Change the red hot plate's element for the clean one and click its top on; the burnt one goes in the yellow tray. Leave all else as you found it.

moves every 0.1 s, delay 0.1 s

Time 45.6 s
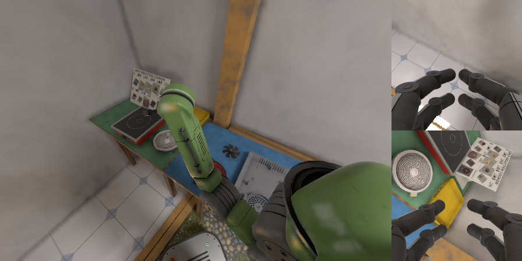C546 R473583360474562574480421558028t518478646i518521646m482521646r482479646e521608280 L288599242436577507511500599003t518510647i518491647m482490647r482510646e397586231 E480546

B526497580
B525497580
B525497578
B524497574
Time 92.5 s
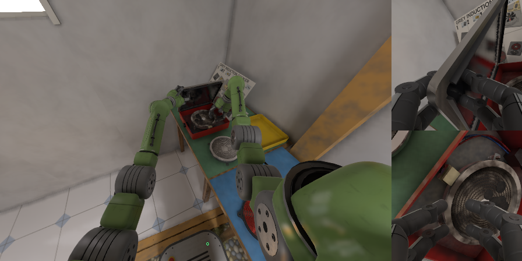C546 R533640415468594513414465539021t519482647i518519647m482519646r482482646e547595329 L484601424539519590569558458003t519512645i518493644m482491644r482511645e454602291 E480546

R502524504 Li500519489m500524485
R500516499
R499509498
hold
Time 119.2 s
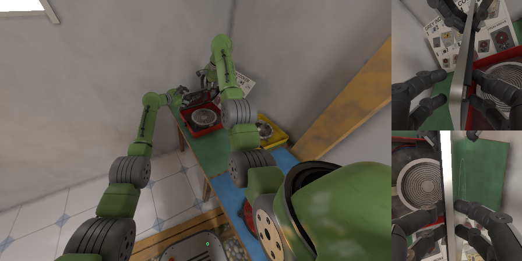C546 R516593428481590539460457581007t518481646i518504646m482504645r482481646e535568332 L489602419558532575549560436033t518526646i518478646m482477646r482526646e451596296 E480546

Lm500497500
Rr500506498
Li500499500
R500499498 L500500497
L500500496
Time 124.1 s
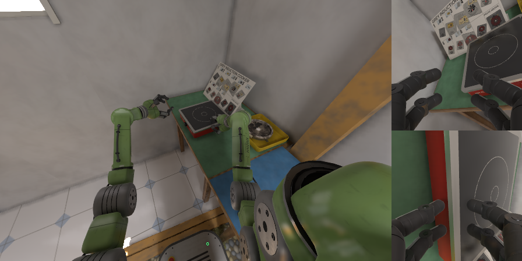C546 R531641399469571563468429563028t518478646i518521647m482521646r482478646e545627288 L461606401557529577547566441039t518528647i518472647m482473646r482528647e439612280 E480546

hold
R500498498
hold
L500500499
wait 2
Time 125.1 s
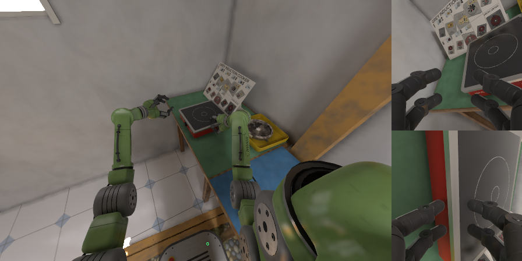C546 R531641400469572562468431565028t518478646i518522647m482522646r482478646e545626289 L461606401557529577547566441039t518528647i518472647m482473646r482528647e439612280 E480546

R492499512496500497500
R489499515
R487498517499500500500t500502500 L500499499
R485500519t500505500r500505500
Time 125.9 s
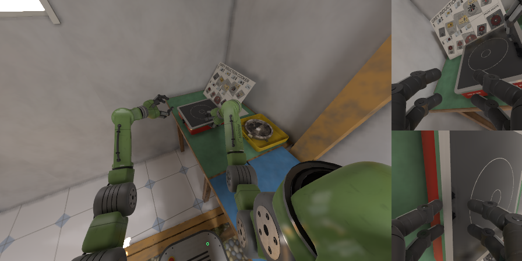C546 R525640409472578556465437569031t519475647i518522647m482522646r482475647e542619301 L461606402556529577547566441039t518528647i518472647m482473646r482528647e439612280 E480546

R490475515500500500500r500508499
R483483530498500499500t500503499r500511498e492479535 Le500498501
R479497540497500498500t500498500r500501500
R477500544497500498500t500497500r500497500
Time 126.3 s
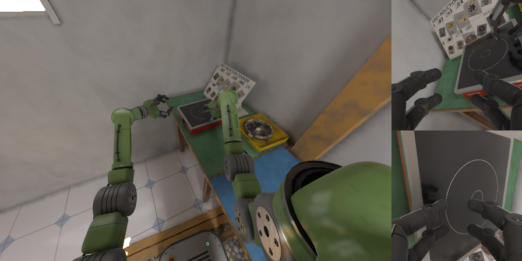C546 R520633418473579555465439571024t519482646i518522647m482522646r482482646e541613310 L462605401556529577547566441039t518528647i518472647m482473646r482528647e439611281 E480546

R477500543497500498500t500497500
R479502538497500498500
R482504531498500499500t500499500
R489505520
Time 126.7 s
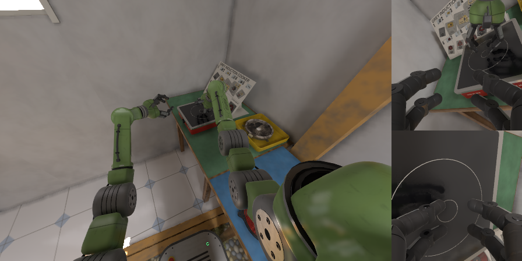C546 R511635437475583550463444574028t519478646i518522647m482522646r482479646e535594329 L462605401556529577547566441039t518528647i518472647m482473646r482528647e439611280 E480546

R494505510
R498504503
hold
hold
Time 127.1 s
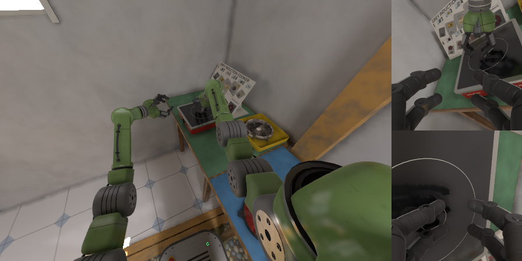C546 R509637440475583550463444574028t519478646i518522647m482522646r482479646e534591332 L462605401556529577547566441039t518528647i518472647m482473646r482528647e439611280 E480546

hold
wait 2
R500499499
hold
hold
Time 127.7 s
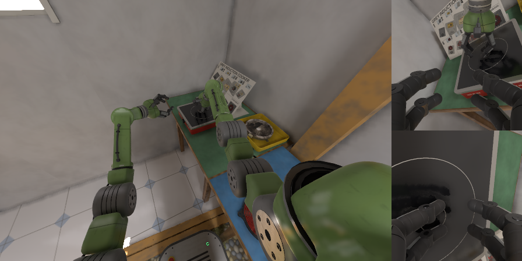C546 R509637440475583550463444574028t519478646i518522647m482522646r482479646e534591332 L462605401557529577547566441039t518528647i518472647m482473646r482528647e439611280 E480546

R500499498
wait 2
R500501498
R500504498
R500505498
R500505498
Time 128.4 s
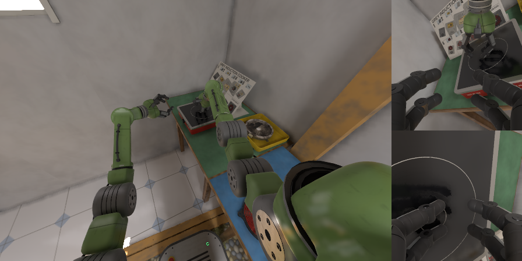C546 R509638441475583550463444574028t519478646i518522647m482522646r482479646e534591332 L462605401557529577547566441039t518528647i518472647m482473646r482528647e439611280 E480546

R500505498500500499500
R499507498t500498501
R499509498r500498501
R500511499t500495502r500497501
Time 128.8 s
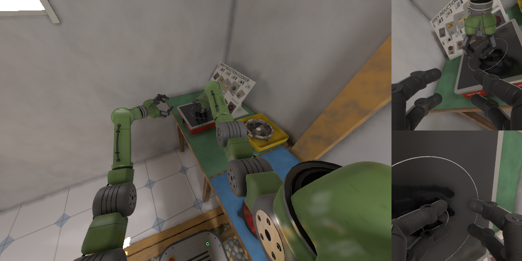C546 R509639441475583550463444574025t519481645i518522647m482522646r482480646e534591333 L462605401557529577547566441039t518528647i518472647m482473646r482528647e439611280 E480546

R500513499r500496502
R500514499t500492503r500494502
R499516499t500490503r500493503
R499518499t500489504r500491503
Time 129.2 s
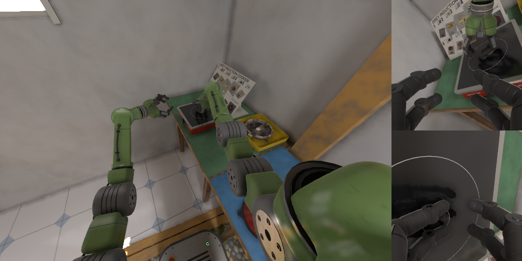C546 R509639442475583551463444574022t519484644i518522647m482522646r482483645e534592334 L462605402557529577547566441039t518528647i518472647m482473646r482528647e439611281 E480546

R499521499t500487504r500490503
R499523499t500486505r500488504
R499525499t500484505r500486504
R499527499t500482506r500485505
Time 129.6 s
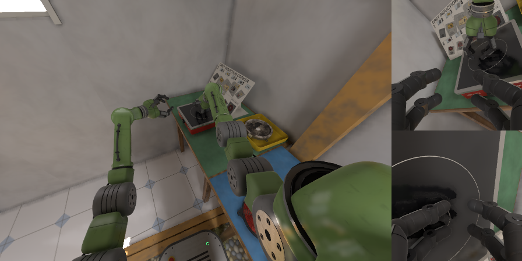C546 R509640442475582551463443573021t519485644i518522647m482522646r482485644e533592335 L461605402557529577547566441039t518528647i518472647m482473646r482528647e439611282 E480546

R499529500t499480506r500483505
R499532500t499479506r500481505
R500503503499500500500t499477506r500480505
Rt500476507r500478506
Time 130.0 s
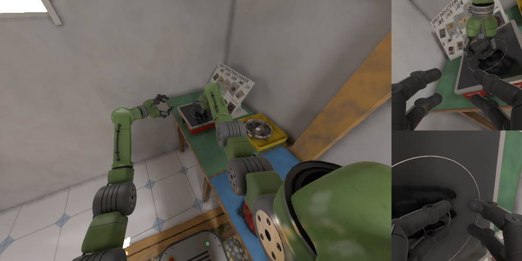C546 R509640443475582552463443573021t518485644i518522647m482522646r482485644e534592336 L461605403557529577547566441039t518528647i518472647m482473646r482528647e439611283 E480546

R500507501500500500500t500477505r500480504 L500502503
Rt500483503r500487502
Rr500489502
R502513497t500486502r500490501
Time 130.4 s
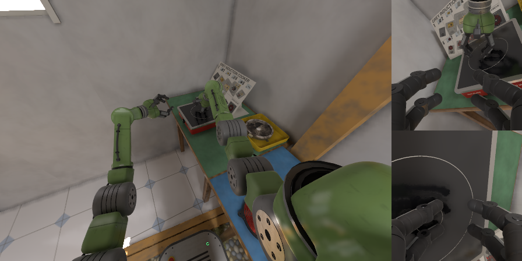C546 R509637442475582552463442573031t518475648i518522647m482522646r482474648e534590333 L461605402557529577547566441039t518528647i518472647m482473646r482528647e439611281 E480546

R502510497r500491501
R502503497t500487502r500492501
R501493497t500489502r500493501
R501483497t500491501r500496501
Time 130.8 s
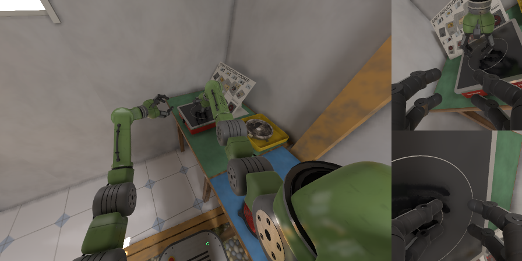C546 R509637442475582552463443573033t518473648i518522647m482522646r482472648e534590333 L462605401557529577547566441039t518528647i518472647m482473646r482528647e439611281 E480546

R502473493t500490499i500506500m500506500r500498499
R506468485t500497498i500512500m500512500r500498498
R511469475t500496498i500517500m500516500r500493498
R516473465t500493499i500518500m500518500r500488499
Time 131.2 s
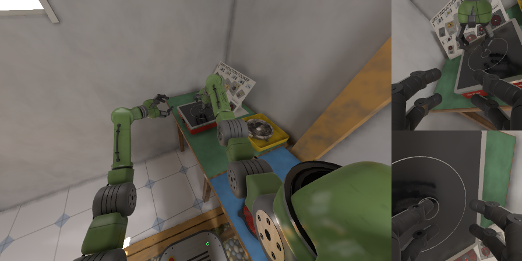C546 R510628439475582551463443573049t518462648i518526647m482526647r482467648e534589330 L462605401557529577547566441039t518528647i518472647m482473646r482528647e439611279 E480546

R521477458t500488499i500519500m500519500r500484499
R523483454t500486500i500517500m500518500r500484500
R523488453
R524492452t500495500r500494500
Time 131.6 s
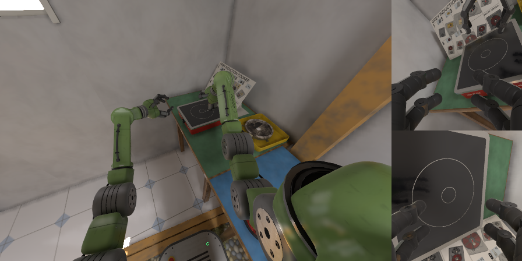C546 R518618423475582552463442573081t518451647i518548647m482548647r482452647e539597319 L462605401557529577547566441039t518528647i518472647m482473646r482528647e439611280 E480546

R523494453
R521497458e509515474 Le500498501
R517499465
R512500475
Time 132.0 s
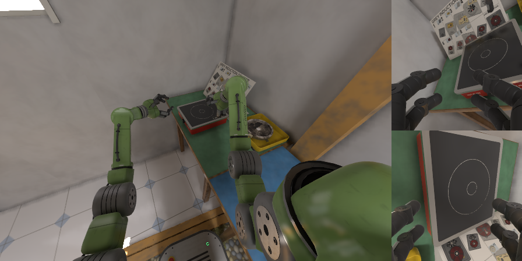C546 R528615404475582552463442573092t518446647i518553647m482554647r482446647e543604305 L462605401557529577547566441039t518528647i518472647m482473646r482528647e439611280 E480546

R507500484
R503500492
hold
hold
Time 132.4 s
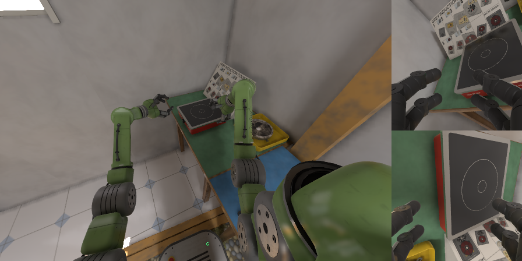C546 R532615397475582551463443573092t518446647i518553647m482554647r482446647e544607300 L461605401557529577547566441039t518528647i518472647m482473646r482528647e439610280 E480546

hold
hold
hold
hold
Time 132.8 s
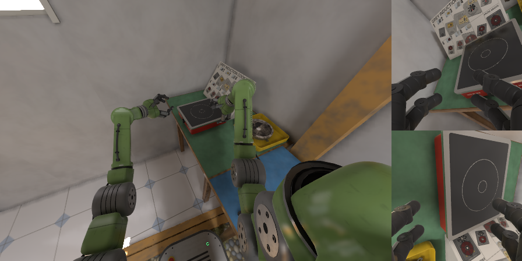C546 R532615397475582551463443574092t518446647i518553647m482554647r482446647e544606300 L461605401557529577547566441039t518528647i518472647m482473646r482528647e439610280 E480546

hold
hold
hold
hold
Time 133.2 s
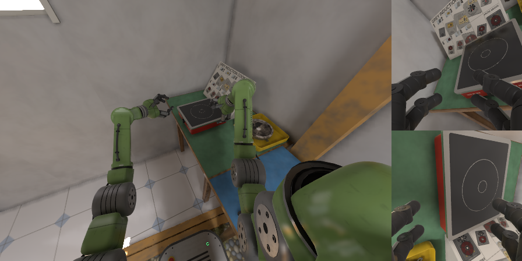C546 R532615397475582551463443574092t518446647i518553647m482554647r482446647e544606300 L461605401557529577547566441039t518528647i518472647m482473646r482528647e439610280 E480546

done
